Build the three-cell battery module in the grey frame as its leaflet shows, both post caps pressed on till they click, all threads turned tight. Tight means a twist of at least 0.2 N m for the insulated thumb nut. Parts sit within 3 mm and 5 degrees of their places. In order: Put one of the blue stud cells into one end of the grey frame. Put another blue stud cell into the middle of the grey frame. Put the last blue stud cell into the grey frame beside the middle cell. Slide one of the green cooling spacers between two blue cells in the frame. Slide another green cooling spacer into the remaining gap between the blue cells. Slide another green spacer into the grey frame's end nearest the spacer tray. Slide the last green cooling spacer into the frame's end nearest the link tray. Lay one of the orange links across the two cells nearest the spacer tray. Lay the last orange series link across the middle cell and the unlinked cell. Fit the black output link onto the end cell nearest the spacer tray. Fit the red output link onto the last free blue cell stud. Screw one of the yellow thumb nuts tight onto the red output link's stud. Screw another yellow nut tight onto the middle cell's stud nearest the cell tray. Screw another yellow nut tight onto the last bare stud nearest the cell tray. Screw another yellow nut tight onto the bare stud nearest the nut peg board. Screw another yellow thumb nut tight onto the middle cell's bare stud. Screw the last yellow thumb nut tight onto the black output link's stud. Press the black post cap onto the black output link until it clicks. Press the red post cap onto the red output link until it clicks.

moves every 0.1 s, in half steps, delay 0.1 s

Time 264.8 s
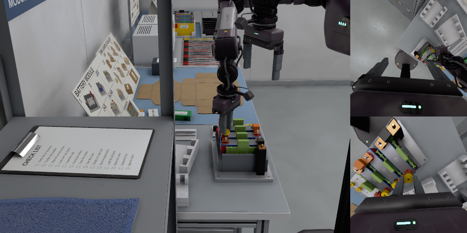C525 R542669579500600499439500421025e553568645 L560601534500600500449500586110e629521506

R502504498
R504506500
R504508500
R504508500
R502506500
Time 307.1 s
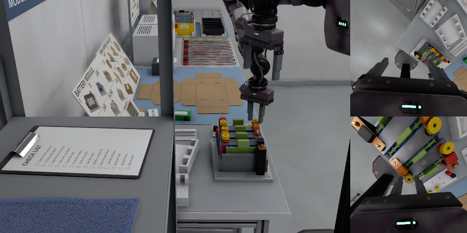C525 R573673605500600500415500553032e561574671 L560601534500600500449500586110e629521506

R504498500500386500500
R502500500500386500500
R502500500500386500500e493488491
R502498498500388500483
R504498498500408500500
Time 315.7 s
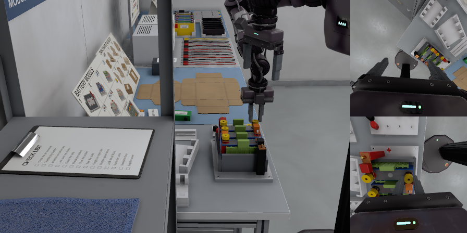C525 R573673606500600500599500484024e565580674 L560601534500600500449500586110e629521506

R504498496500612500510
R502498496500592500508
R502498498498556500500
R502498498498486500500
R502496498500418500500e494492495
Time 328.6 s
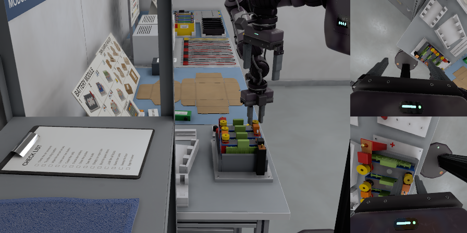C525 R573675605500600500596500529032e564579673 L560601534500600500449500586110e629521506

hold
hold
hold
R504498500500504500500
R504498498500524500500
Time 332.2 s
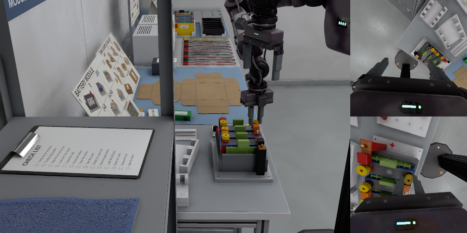C525 R573676605500600500596500527025e564580673 L560601534500600500449500586110e629521506

R502498500500550500500
R502498502500550500500
R504498502500550500500
R504498500500548500500
R504498500500540500500e496498496
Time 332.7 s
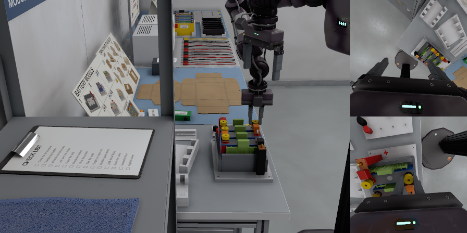C525 R573675605500600499599500483025e565581674 L560601534500600500449500586110e629521506

R504498500500532500500
R504498498502518500500
hold
R502498498500502500500
hold
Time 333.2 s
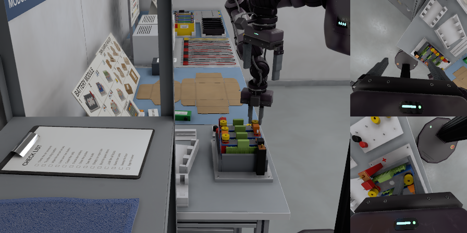C525 R573675605500600500594500465025e565581674 L560601534500600500449500586110e629521506

R504498498500502500510
R504498498500502500507
hold
hold
hold
hold
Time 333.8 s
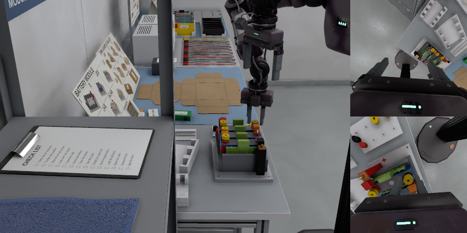C525 R573675605500600500593500464032e565581674 L560601534500600500449500586110e629521506

R502498500
R500490500
R502480500500498500500
R504474504500492500500
R505474511500482500500
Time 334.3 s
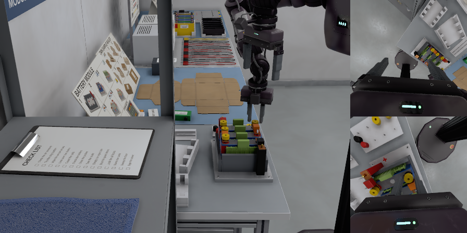C525 R573673605500600500594500466032e565580674 L560601534500600500449500586110e629521506

R506482523500462500500
R506494537500440500500
R507500551500420500500
R508500559500406500503
R508498561498400500500
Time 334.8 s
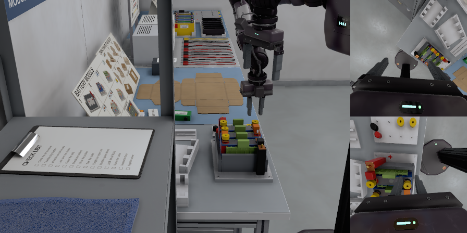C525 R574670615500600500598500519032e569575682 L560601534500600500449500586110e629521506

R508498559498400500500
R508498559500398502500
R508498559500398502500
R508498559500400500500
R508502561500400500500
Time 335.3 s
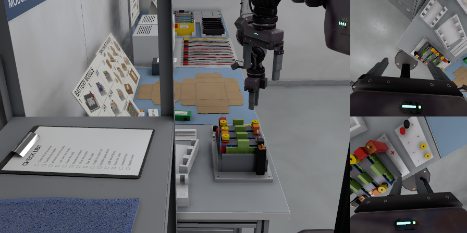C525 R575670632500600500539500592035e581566696 L560601534500600500449500586110e629521506

R508514561500398500500
R510530561500400500500
R508552557500404500500
R507568553498410500500
R506566543498428500500
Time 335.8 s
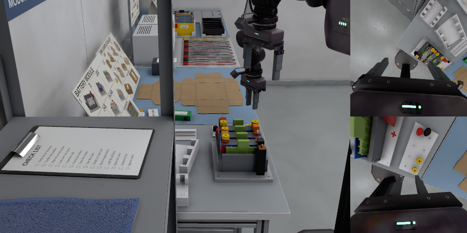C525 R577681651501600500442500582035e589559703 L560601534500600500449500586110e629521506

R505550529500450502500
R505528515500474502500
R504510504500490500500
hold
hold
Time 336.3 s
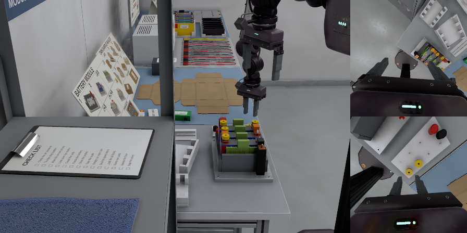C525 R577689655501600500424501565035e588561702 L560601534500600500449500586110e629521506

hold
R502504500
R502510500500500502500
R502526500
R502540498
R504546500
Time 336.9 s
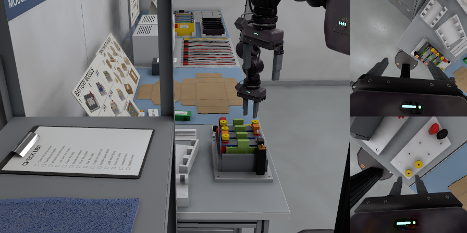C525 R577694655500600500424500565035e586565700 L560601534500600500449500586110e629521506

R502544500
R502530498
R502514498e489510491
R504504500e491502493
hold
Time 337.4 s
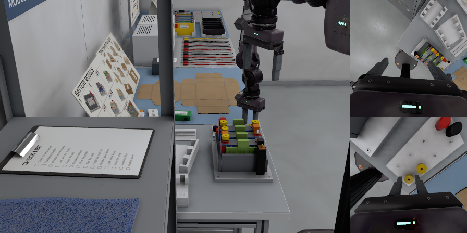C525 R577702655500600500424500565035e582569697 L560601534500600500449500586110e629521506

hold
R502498500500500500480
hold
R502500500
hold
hold
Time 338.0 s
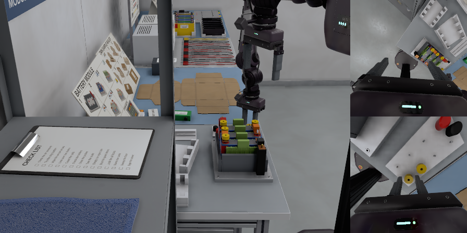C525 R577703655500600500424500565035e582570697 L560601534500600500449500586110e629521506

hold
hold
hold
R504492500
R502482498
R501460494500496500500
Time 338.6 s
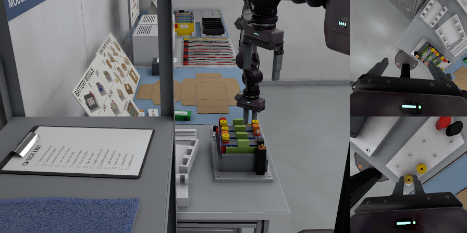C525 R577702655500600500424500565025e582569697 L560601534500600500449500586110e629521506

R501436486500490500500
R500412464500470500500
R500398440500448500500
R497396411502426500500
R494404393502408500500
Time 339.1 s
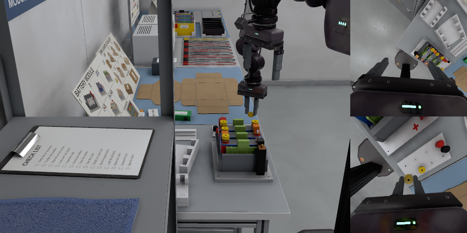C525 R577683647500600499411500546025e587561701 L560601534500600500449500586110e629521506

R493428383500400500500
R494454381500398500500
R494476381502396500500e409552399
R495492383502398500500e415540385
R497498387500406500500e427518382
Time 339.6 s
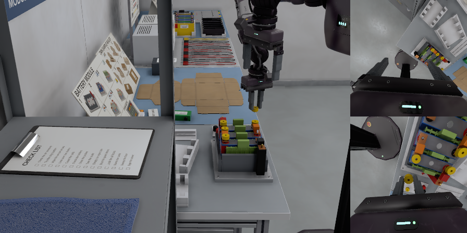C525 R574666612500600500416500446025e565574678 L560601534500600500449500586110e629521506

R498498397498416500500e441492388
R497506425498436502500e462490412
R501516454500458502500e478494442
R502516478500478500500e487494465
R501508494e494492483
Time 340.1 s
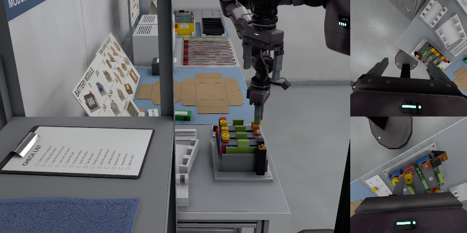C525 R573668591500600500463500407025e556572657 L560601534500600500449500586110e629521506

hold
hold
hold
R504500498
hold
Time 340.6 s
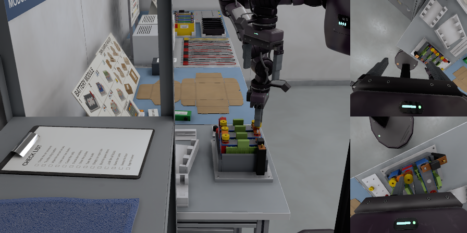C525 R573669591500600500464500407025e555572657 L560601534500600500449500586110e629521506

hold
R504500500
R504504500
R504508498
R502508498
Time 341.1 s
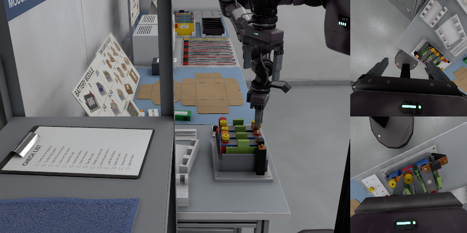C525 R573670591500600500464500407025e555572656 L560601534500600500449500586110e629521506

R502508498
R504508500
R504506500
R504508500
hold
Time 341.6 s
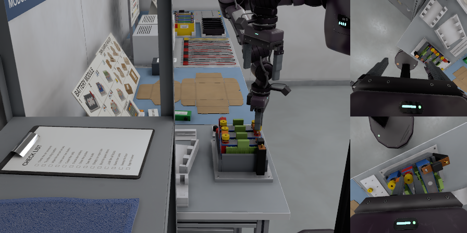C525 R573673591500600500464500407025e555573656 L560601534500600500449500586110e629521506

R502500498
hold
hold
hold
R504500498500548500500
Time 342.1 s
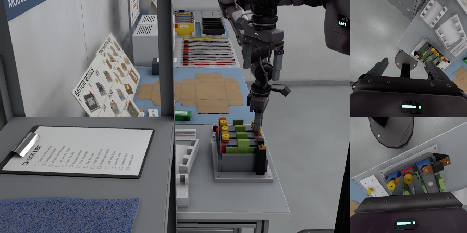C525 R573673591500600500464500407025e555574656 L560601534500600500449500586110e629521506

R504500498500598500500
R504500498500614500500
R504500498500616500500
R504500498500616500500
R504500498500616500500e504512502
